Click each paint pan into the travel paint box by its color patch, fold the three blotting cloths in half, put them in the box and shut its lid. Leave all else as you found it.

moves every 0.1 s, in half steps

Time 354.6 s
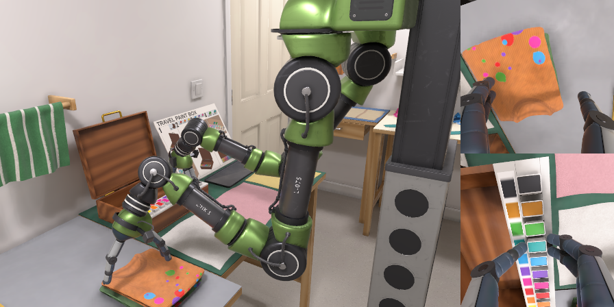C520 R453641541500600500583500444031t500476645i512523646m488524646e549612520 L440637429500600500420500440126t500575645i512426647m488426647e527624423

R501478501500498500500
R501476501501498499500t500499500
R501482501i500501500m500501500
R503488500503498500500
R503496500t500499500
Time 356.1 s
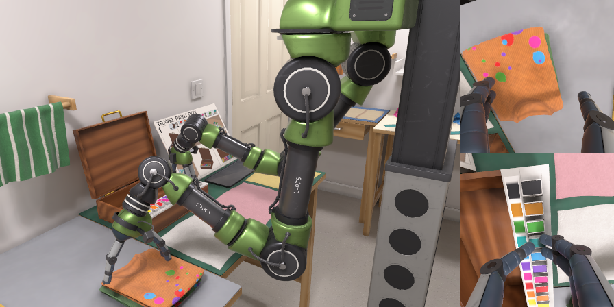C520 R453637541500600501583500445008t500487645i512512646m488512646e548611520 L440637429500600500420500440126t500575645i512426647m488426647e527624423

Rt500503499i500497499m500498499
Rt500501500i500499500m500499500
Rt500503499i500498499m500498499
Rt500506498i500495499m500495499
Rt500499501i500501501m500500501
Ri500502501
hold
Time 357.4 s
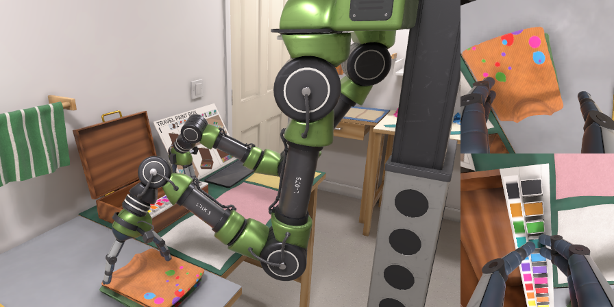C520 R453638541500600501583500445005t500488646i512511647m488510647e548612520 L440637429500600500420500440126t500575645i512426647m488426647e527624423

R503508500
R503510500
R503512500m500501500
R503514500
R503516500
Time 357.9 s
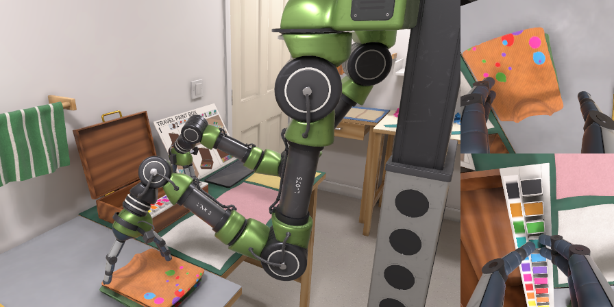C520 R453638541500600501583501445005t500488645i512511646m488511646e548612520 L440637429500600500420500440126t500575645i512426647m488426647e527624423

R503518500499500499500t500499500
R503520500
R503520500
R503524500m500501501
R501526499t500501500
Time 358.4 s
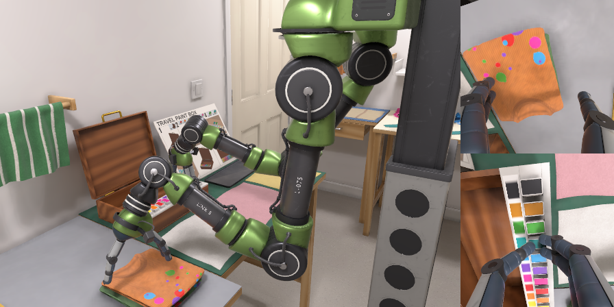C520 R453638541499600501583501445005t500488645i512511646m488511646e548611520 L440637429500600500420500440126t500575645i512426647m488426647e527624423

R500500500500500500500t500503499i500497499m500497499
Rt500507497i500494498m500495498
hold
R503500500500500500500
Rm500498500
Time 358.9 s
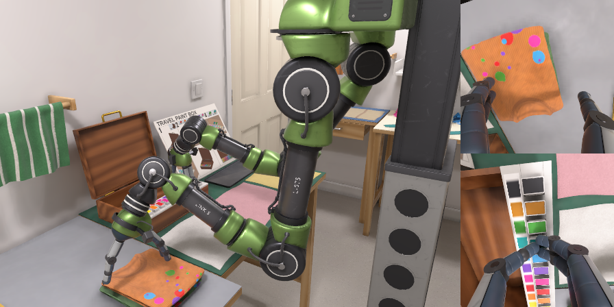C520 R452639541500600501583500445000t500495642i512506644m488507644e548612520 L439638430500600500420500440126t500575645i512426647m488426647e527624423

Rt500501500
R504496499t500489503i500509502m500508502 Lt500497500i500504500m500504500
R503490500t500481503i500517502m500517502 L507498507500508500500t500488500i500512500m500512500
R504480499t500474503i500525502m500524502 L511498517500516500500t500488500i500512500m500512500
R506470497t500479501i500521501m500522501 L517496525500524500500t500489500i500511500m500511500
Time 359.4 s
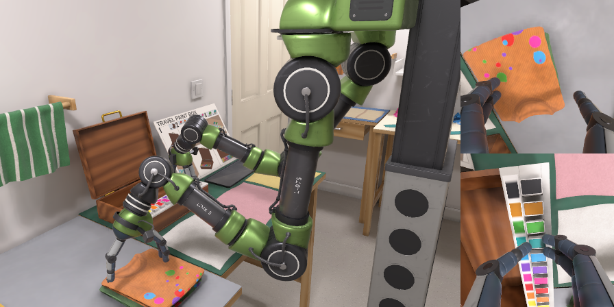C520 R453637541500600501583501445025t500478645i512520646m488520646e548612520 L440637430500600500418500443112t500566646i512436647m488436647e528624423

R510466496i500513500m500514500 L520494531500526500500t500489500i500511500m500511500
R517464492499502499500t500495500m500506500 L523492533500528500500t500489500i500511500m500511500
R523464490i500502500 L524492538500528500500t500489500i500511500m500511500
R530468486 L524494541501528501500t500489500i500511500m500511500
R538472482500502500500 L527494544501526501500t500489500i500511500m500511500
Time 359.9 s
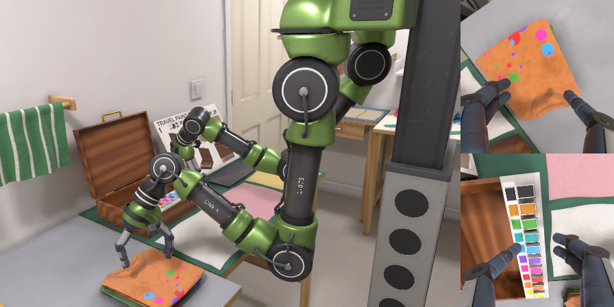C520 R456630539500600500583500444050t500466645i512533647m488533647e548612519 L444636437500600500408500460081t500550646i512452647m488452647e531624422

R543478479 L528494545500526500500t500489500i500511500m500511500
R548482475 L529494546500526500500t500489500i500512500m500512500
R551490472 L529494549500528500500t500497500i500502500m500502500
R552494471 L531496551500528500500t500488498i500510499m500510499
R556502473 L530496554500528500500t500499500i500501500m500501500
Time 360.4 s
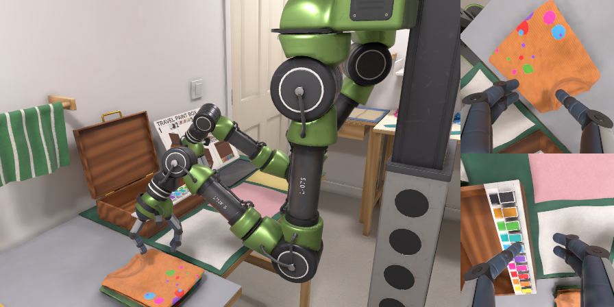C520 R464627535500600500583501444050t500466645i512533647m488533647e554615517 L449635446500600500403500476058t500538646i512463647m488463647e534624421

R556504473500502500500 L532496555500528500500t500488498i500510499m500510499
R556510473 L532498555503528500500t500501500i500501500m500501500
R555514471 L532500555503526500500t500501500i500499500m500499500
R553520472 L532502555501526499500i500497500m500497500
R552524471 L530504556500526500500
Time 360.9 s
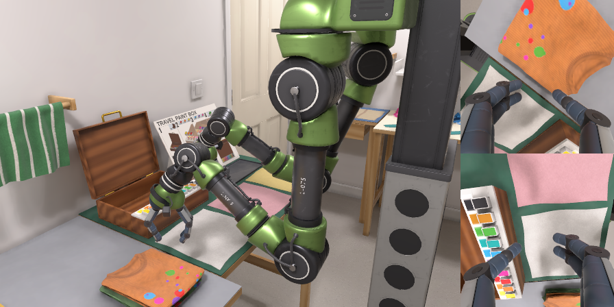C520 R475629529500600501582501443050t500466645i512533647m488533647e564619515 L455635457500600500400500496048t500533645i512468646m488468646e536624420

R552530474499502499500 L530508556500528500500
R549532476 L529512555500528500500
R546536476 L529518552500528500500
R542538478 L528522551501526499500
R538540479 L526526546501526499500
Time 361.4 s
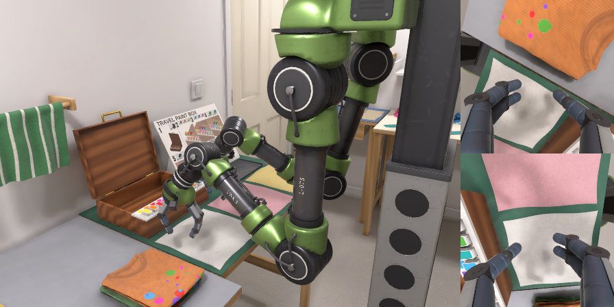C520 R485636523500600500582500442050t500466645i512533647m488533647e575622513 L461638469500600499401500515050t500534645i512467646m488467646e537624419

R535542482500502500500 L522530542503526500500
R530544486 L520536536501528501500
R526544487 L516540532501528501500
R520544489 L513540523500524500500
R516544491 L511542517500520500500
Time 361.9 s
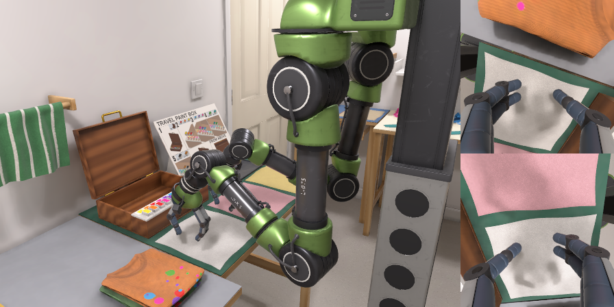C520 R491645520500600500581500441050t500466645i512533647m488533647e585624513 L465646477500600500406500535050t500534645i512467646m488467646e539624417

R513542493 L507540513
R512540495 L505540509
R507536496 L504534504
R504530499 L504532502
R503520500 L503520500
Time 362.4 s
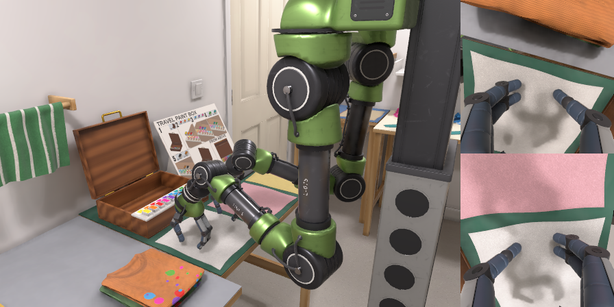C520 R493654519500600500581500441050t500466645i512533647m488533647e589624513 L466653479500600499409500540050t500534645i512467646m488467646e541624415

R503512500
hold
hold
L500500500500502500500
hold
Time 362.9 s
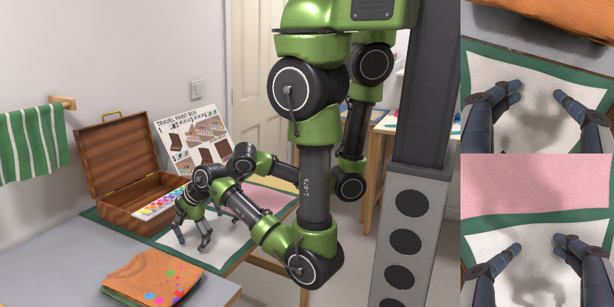C520 R493655519500600500581500441050t500466645i512533647m488533647e590624513 L466655479500600500409500540050t500534645i512467646m488467646e542624414

hold
hold
hold
R500502500 L500502500
R500504500 L499504501
R500506500 L499506501
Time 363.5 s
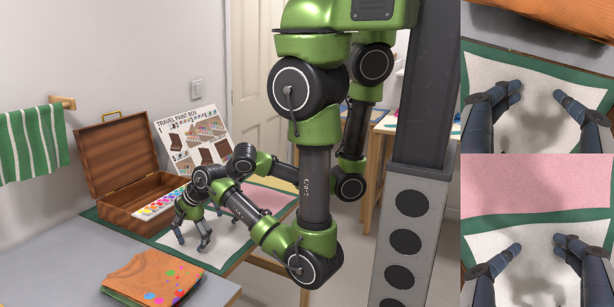C520 R493656519500600500581500441050t500466645i512533647m488533647e590624513 L466656479500600500409500541050t500534645i512467646m488467646e541624415

R500506500 L501506501
R503508500 L503506500
R503508500 L503506500
R503508500 L501506499
R501506499 L501506499
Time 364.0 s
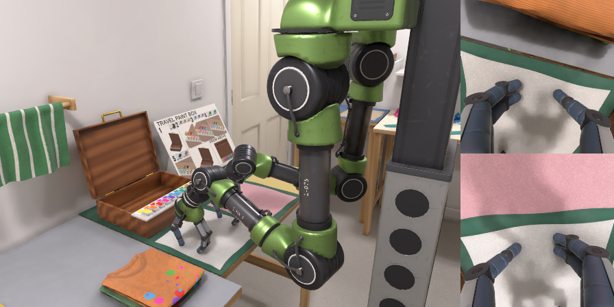C520 R493657519500600500581500441050t500466645i512533647m488533647e590624513 L466657479500600499409500541050t500534645i512467646m488467646e542624414

R501506499 L501506499
R501506499 L501506499
hold
hold
hold
hold
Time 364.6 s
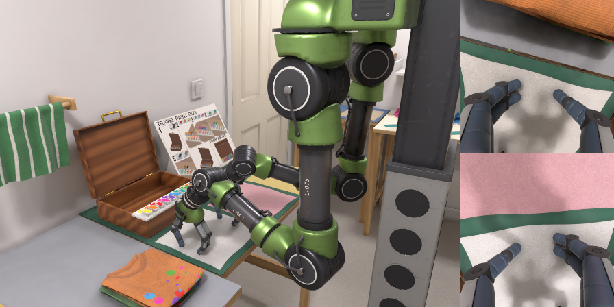C520 R493658519500600500581500441050t500466646i512533646m488533647e590624513 L466658479500600500409500541050t500534645i512467646m488467646e542624414

hold
L501504499
Li500500501
Lm500500501
hold
Lt500500501
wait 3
Rt500503500i500497500m500497500 Lt500496500i500504500m500504500
Rt500505500i500495500m500495500 Lt500494500i500505500m500506500
R500504500 L501504499
R500506500t500505500i500495500m500495500 Lt500494500i500506500
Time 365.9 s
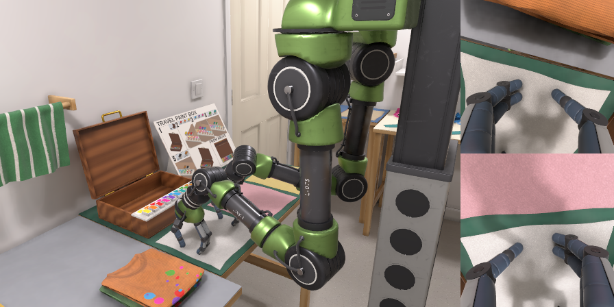C520 R493658519500600500581500441045t500469646i512531647m488531647e590624513 L466658479500600500409500541045t500531646i512469647m488469647e542624414

Rt500505500i500495500m500495500 Lt500494499m500506499
R500504500t500505500 Lt500493499i500506499m500506499
Rt500506500 Li500506499m500506499
Rt500506500i500495500m500494500 Lt500495500m500505500
Rt500506500i500495500m500494500 Lt500495500i500501500m500504500
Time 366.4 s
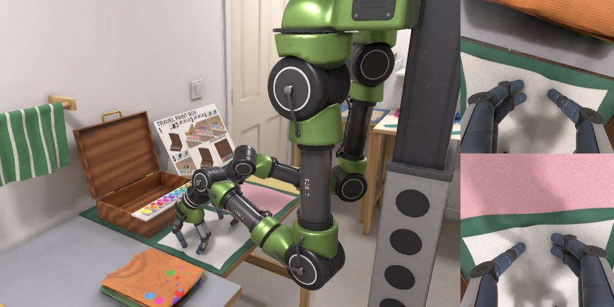C520 R493658519500600500581500441039t500473646i512530647m488528647e590624513 L466658479500600499409500541034t500524646i512471647m488477646e542624414

Rt500501500i500494500m500494500 Lt500495500m500504500
Rm500494499 Lt500494500m500505500
Ri500494499m500493499 Lt500494500i500501500
Ri500494499 Lt500494500m500504500
Ri500498500m500495500 L503506500t500499499m500505500
